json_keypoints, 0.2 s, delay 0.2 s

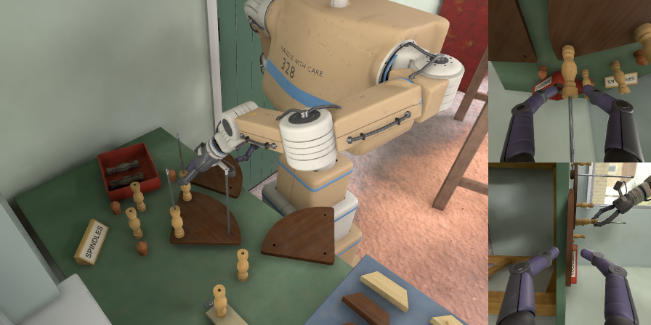R 163 -218 6, 94 35 -1, 1 0 100, 34, tips 0 -25 146, 0 25 146. L 419 -102 125, 42 -49 -76, 77 63 1, 39, tips 0 29 146, 0 -27 147. Base. Camera 687 590 802, -42 -62 -66, -83 56 0
{"right": {"points": [50.5, -259.6, 7.0, 162.7, -217.6, -20.8, 163.1, -217.7, 33.5], "thumb": [0.0, -25.5, 146.4], "index": [0.0, 25.4, 146.1]}, "left": {"points": [368.7, -42.8, 216.7, 441.7, -83.4, 125.5, 395.8, -121.1, 124.9], "thumb": [0.0, 28.8, 145.7], "index": [0.0, -27.2, 146.6]}, "base": [0.0, 0.0, 0.000]}

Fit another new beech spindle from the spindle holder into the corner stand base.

{"right": {"points": [50.4, -259.7, 7.0, 162.6, -217.6, -20.7, 163.0, -217.8, 33.3], "index": [0.0, 24.6, 146.2]}, "left": {"points": [362.1, -34.7, 230.3, 435.3, -75.1, 139.1, 389.0, -113.1, 138.5], "thumb": [0.0, 29.0, 145.7], "index": [0.0, -29.0, 146.5]}}
